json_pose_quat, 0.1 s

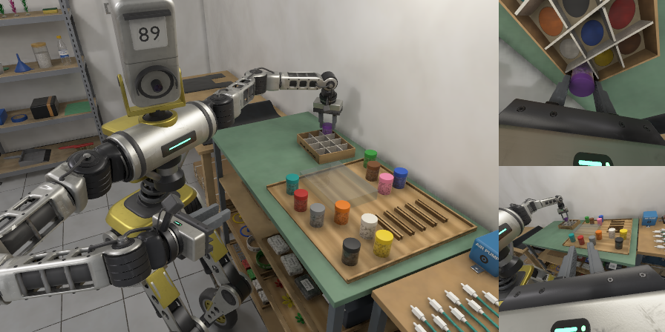R 370 -134 268, 0 98 -17, 100 0 0, 21. L 166 753 68, -3 17 -98, -98 -18 0, 43. Base. Camera 777 -518 705, -55 66 -51, 79 62 -5
{"right": {"position": [0.370, -0.134, 0.268], "rotation": [0.455, -0.543, -0.540, -0.455], "gripper": 0.021}, "left": {"position": [0.166, 0.753, 0.068], "rotation": [0.054, -0.766, 0.637, 0.068], "gripper": 0.043}, "base": [0.000, 0.000, 0.000]}

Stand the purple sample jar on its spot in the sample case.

{"right": {"rotation": [0.454, -0.542, -0.541, -0.455]}, "left": {"position": [0.167, 0.753, 0.061], "rotation": [0.054, -0.766, 0.637, 0.067], "gripper": 0.038}}
